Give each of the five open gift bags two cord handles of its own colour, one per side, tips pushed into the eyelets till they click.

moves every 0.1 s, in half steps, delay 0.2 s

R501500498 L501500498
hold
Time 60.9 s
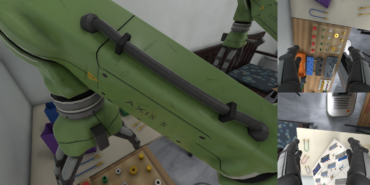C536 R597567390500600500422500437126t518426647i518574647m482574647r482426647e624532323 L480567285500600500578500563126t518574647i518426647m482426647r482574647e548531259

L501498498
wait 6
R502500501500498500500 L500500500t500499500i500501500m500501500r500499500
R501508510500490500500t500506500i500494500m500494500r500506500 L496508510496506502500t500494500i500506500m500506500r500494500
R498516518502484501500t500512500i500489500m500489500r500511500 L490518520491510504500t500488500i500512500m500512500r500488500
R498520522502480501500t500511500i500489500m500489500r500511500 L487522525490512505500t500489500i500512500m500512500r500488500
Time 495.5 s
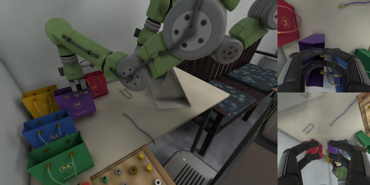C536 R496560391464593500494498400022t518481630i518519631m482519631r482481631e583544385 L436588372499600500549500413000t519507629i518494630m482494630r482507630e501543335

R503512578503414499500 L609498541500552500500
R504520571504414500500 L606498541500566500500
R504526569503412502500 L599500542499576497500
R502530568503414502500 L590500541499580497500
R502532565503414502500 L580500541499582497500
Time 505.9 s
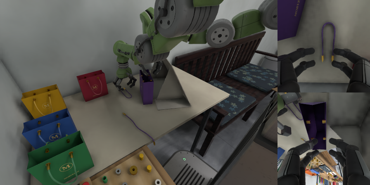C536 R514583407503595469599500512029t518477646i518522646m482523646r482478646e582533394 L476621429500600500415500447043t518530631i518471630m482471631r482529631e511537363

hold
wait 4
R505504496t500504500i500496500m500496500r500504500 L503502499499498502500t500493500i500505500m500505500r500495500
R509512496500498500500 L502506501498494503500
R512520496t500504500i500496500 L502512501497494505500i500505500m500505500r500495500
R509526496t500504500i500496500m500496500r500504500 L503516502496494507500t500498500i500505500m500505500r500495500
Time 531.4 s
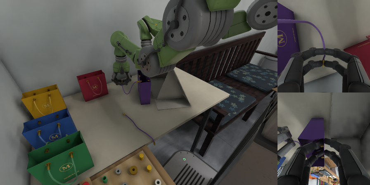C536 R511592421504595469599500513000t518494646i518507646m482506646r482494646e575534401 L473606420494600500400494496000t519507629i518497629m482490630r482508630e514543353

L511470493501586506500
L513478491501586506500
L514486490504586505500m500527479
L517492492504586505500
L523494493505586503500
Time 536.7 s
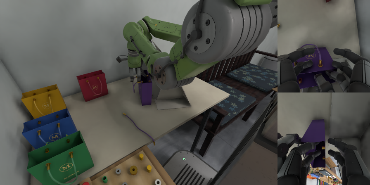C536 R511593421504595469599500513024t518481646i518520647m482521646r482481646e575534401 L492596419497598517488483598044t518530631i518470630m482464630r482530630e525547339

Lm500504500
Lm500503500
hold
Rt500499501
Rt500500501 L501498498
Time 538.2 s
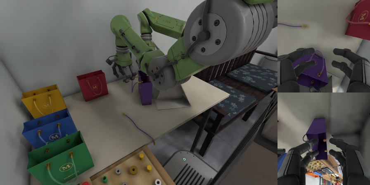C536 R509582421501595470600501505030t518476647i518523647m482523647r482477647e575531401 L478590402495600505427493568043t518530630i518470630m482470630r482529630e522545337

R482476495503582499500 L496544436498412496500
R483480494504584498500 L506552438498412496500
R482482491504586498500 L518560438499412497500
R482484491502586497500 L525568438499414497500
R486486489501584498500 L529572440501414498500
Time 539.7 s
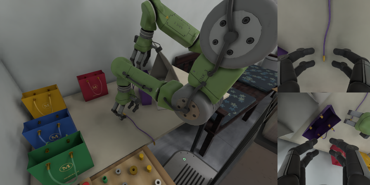C536 R499574411479596517440501420030t518476647i518523647m482523647r482477647e582544388 L483621371501600500428500430043t518530630i518470630m482470630r482529630e536555315

R504530472503582502500
R504528474503570502500
R503522481502552501500
R505512489502528501500
hold
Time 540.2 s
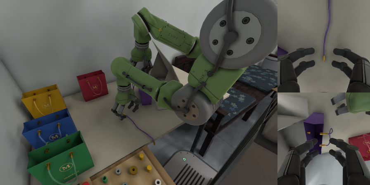C536 R500581405495595530402501479030t518476647i518523647m482523647r482477647e577545384 L483621371501600500428500430043t518530630i518470630m482470630r482529630e536555315

hold
hold
hold
hold
hold
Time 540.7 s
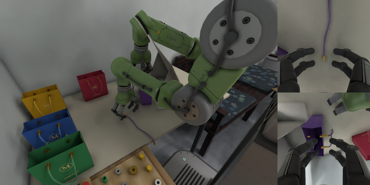C536 R500582404497595531401501487030t518476647i518523647m482523647r482477647e576545383 L483621371501600500428500430043t518530630i518470630m482470630r482529630e536555315

hold
L503500502
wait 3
R505506496499500502500t500506500i500494500m500494500r500505500 L500502500502498501500t500495500i500505500m500505500r500495500
R507512493 L500508500
R509520494t500506500i500494500m500494500r500505500 L502514501500496500500t500495500i500505500r500495500
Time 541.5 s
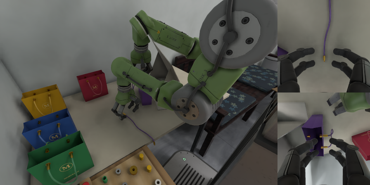C536 R500582404496595531401501487030t518477647i518523647m482523647r482478647e576545383 L483621371500600500428500430043t518530630i518470630m482470630r482529630e536555315

R509526494t500506500i500494500m500494500r500505500 L502518501500494500500i500505500m500505500r500495500
R508530495t500506500i500494500m500494500r500505500 L502518501t500498500i500505500r500495500
R504528498499498502500t500506500i500494500m500494500r500505500 L500518500501498503500t500498500i500505500m500504500r500495500
R503524499t500506500i500494500m500494500r500505500 L502514501t500497500i500505500m500504500r500495500
R503516499t500506500i500494500m500494500r500505500 L503510499t500497500i500505500m500504500r500495500
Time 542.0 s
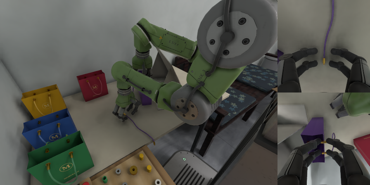C536 R501589402496595530401500487010t518487647i518513647m482513647r482485647e579547383 L483626372500600500431500428029t518523630i518478630m482477630r482521630e535555316

R503508499t500506500i500494500m500494500r500505500 L503508499t500496500i500505500m500504500r500495500
Ri500495500m500495500r500505500 L503508499t500496500i500505500m500504500r500495500
Rt500501499i500499499m500499499r500506500 Lt500496500i500505500m500504500r500495500
Rt500508496i500490495m500490495r500508496 Lt500496500m500504500r500495500
Rt500514493i500482490m500482490r500515492 Lt500496500i500504500m500504500r500495500
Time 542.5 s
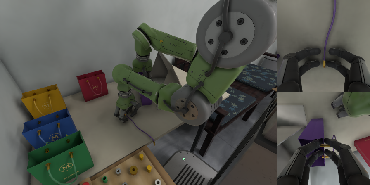C536 R501592402495595530401499486000t518493648i518508648m482508648r482492647e580548383 L483628372499600500431500428016t518518630i518486630m482483630r482514630e535555316

R500498500t500518490i500475486m500475486r500521487 Lt500496501i500504501m500504501r500495501
R497484501500496500500t500517491 Lt500496501i500504501m500504501r500496501
R493470500500484500500r500520489 Lt500496501i500504501m500504501r500495501
R486466503500458500500m500477488 Lt500496500i500505500m500499500r500501500
R480470506500432500500 Lt500496500
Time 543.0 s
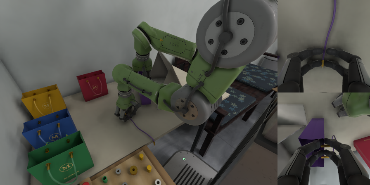C536 R501590402495595530401500483000t518495646i518507647m482506646r482494646e579548383 L483628372499600500431500428004t518512631i518491630m482488631r482508631e535555316

R479476510500418500500 Lt500496500i500505500
R481482514502416501500 Lt500496500i500505500
R487486518502416501500 Lt500500499i500501499m500501499r500499499
R490488520500416500500 Lt500492495i500512492m500512494r500488493
R493490522500416500500 Lt500485489i500521483m500522485r500478484
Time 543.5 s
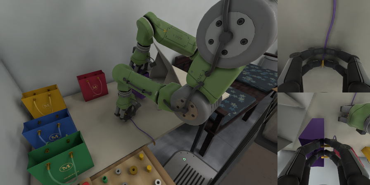C536 R495584405477595520432500426000t518495646i518507647m482506646r482494646e582548384 L483628372499600500431500428000t518509631i518494631m482487631r482509631e535555316

R497488524500414500500 Lt500484489i500523482m500522485r500478484
R498490525500416500500 Lm500522485
R500494526502416501500 Lt500484488i500524481m500523484r500478483
R502496527502416501500 Lr500477483
R503500528500414500500 L501502498t500483488i500525480m500524483r500476482
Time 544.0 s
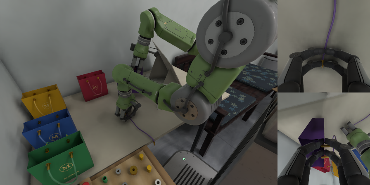C536 R493581411470595498504499400000t518495646i518507647m482506646r482494646e582547390 L483628372499600500431500428000t518508630i518494630m482489630r482507629e535555316

R502500530500414500500 L500492500t500483487i500526479m500525482r500476481
R504504531500416500500 L499478502500502500500m500526481r500475480
R504504531502416501500 L495466508500506500500t500482485i500527477m500527480
R506504532502414501500 L489458514499514502500t500481485i500528476r500474479
R507506530500416500500 L485456519499522502500m500527479
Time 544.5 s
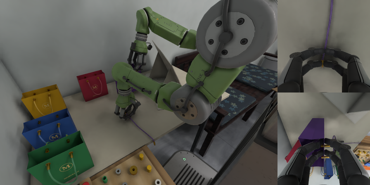C536 R493582417478595479568499426000t518495646i518507647m482506646r482494646e575541398 L482626372500600500431500428000t518508630i518494630m482488630r482507630e535555316

R505506529500416500500 L481458526499530502500
R503508528502414501500 L477460528498536503500
R502510527502414501500 L476458530497538505500
R501510522500416500500 L480458532497542505500
R499512516500416500500 L481458538498548503500
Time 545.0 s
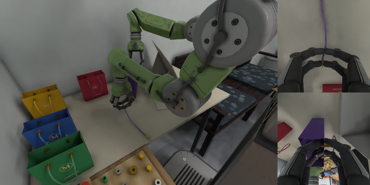C536 R495585426502595470600499504000t518495646i518507647m482506646r482494646e563530407 L477615379497600499414497448000t518508631i518494631m482489630r482507630e531554321

R499518513501416503500 L487460544497556505500
R498524511501422503500 L491462548497564508500
R500524507502450501500 L496464554499574509500
R502522501502480501500 L499466558502580508500
L505470560504580509500
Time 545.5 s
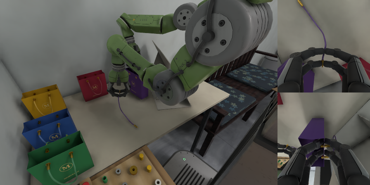C536 R494590431522595478571500570000t518495646i518507647m482506646r482494646e551519411 L472604391491600500400491497000t518508631i518494631m482489630r482507630e525551329

R503502499 L507472559505578508500
L516476557503568507500
L522482554504552505500
L520490539503530502500
L515496521
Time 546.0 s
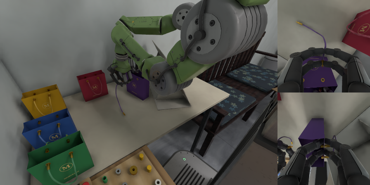C536 R495592431522595480568500573000t518495646i518507647m482506646r482494646e549519410 L474597407487599510422484561000t518508631i518495631m482489630r482507630e523549335

hold
L504498500502500501500
hold
hold
L501500498
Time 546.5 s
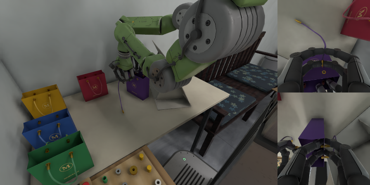C536 R494592431522595480568500573000t518495646i518507647m482506646r482494646e549519410 L477596411488598512428483567000t518508631i518495631m482489630r482507630e523548338

hold
hold
hold
hold
hold
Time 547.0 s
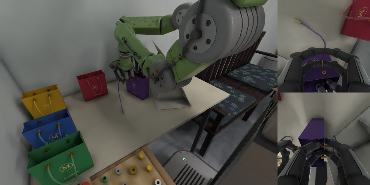C536 R494592431522595480568500573000t518495646i518507647m482506646r482494646e549519410 L477596411488598512428482567000t518508631i518495631m482489630r482507630e523548337

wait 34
Rt500515492i500475486
hold
hold
hold
L504498505t500478481i500531470m500531473r500470473
L505498510500502500500i500532468m500532472r500469471
L508498514t500477480
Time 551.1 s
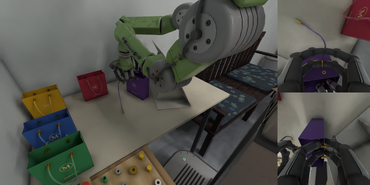C536 R494592431522595480568500573000t518495646i518507646m482506646r482494646e549519410 L477596411488598512428482567000t518508631i518494631m482489630r482507630e523548337

L510498518499502502500
L511498516
L512498515500502500500
L511496512
L514496511
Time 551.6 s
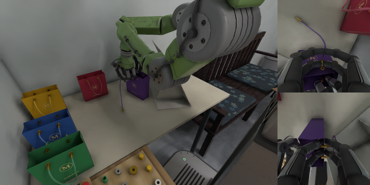C536 R494592431522595480568500573000t518495646i518507646m482506646r482494646e549519410 L479596416487598512429483568000t518507630i518495630m482488630r482506629e522547340

L518498513
L518498516
L516498515
L516500512m500533472
L514500511
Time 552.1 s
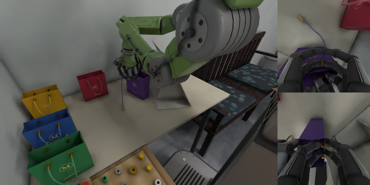C536 R495592432523595480568499573000t518495646i518507647m482507647r482495645e549519411 L481596418487598512429482569000t518507630i518495630m482488630r482506629e522547342

Rt500515492i500475486m500475486
hold
hold
hold
L508502503t501478481i500532470m500532473r500470473
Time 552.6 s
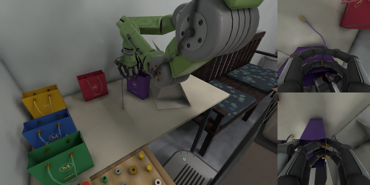C536 R495592432523595481568499573000t518497646i518509647m482509647r482497645e550519411 L482595419487598512430482569000t518507630i518495630m482488630r482506629e522547343

L503502499t501479482i500531471m500531474r500471474
L500502496t501480483i500530473m500530476r500471476
L499502494r500472476
L500502496t500480484i500529474m500529477r500472477
Ri500475487m500476488r500519489 Lr500473477
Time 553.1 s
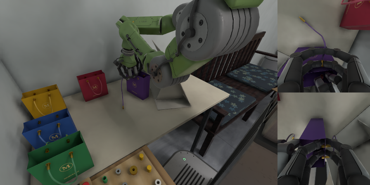C536 R495592431523595480568499573000t518497646i518508647m482508647r482496645e549519411 L481596418488598512430482569000t518507631i518495631m482488630r482506629e522547342

Li500528475m500529478r500473478
Lt500481484
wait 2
Rt500508496i500487495m500488495r500510495 Lt500484487i500525479m500525482r500477482
Rt500501500i500499500m500499500r500501500 Lt500498494i500507491m500510492r500493493
Rt500499500i500501500m500501500r500499500 Lt500515500i500484499m500490499r500515500
Rt500499500i500501500m500501500r500499500 Lt500521500i500476500m500482500r500523501
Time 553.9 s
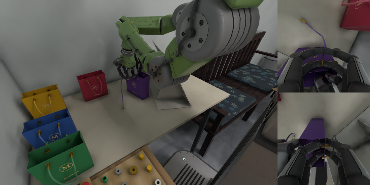C536 R495592431522595480568499573000t518496646i518508647m482508647r482495645e549519410 L481596418488598512430482569000t518507631i518495631m482488630r482506630e522547342

R504502498498500499500t500498499i500501499m500501499r500498499 Lt500521502i500474502m500479502r500525502
R504500498t500497499i500502499m500502499r500497499 Lt500510501i500486501m500482501r500514501
Rt500490500i500508499m500508499r500491500 Lm500488500r500504500
Rt500490501m500508500r500491501 Lm500496500
Ri500504500m500505500 Lm500503500
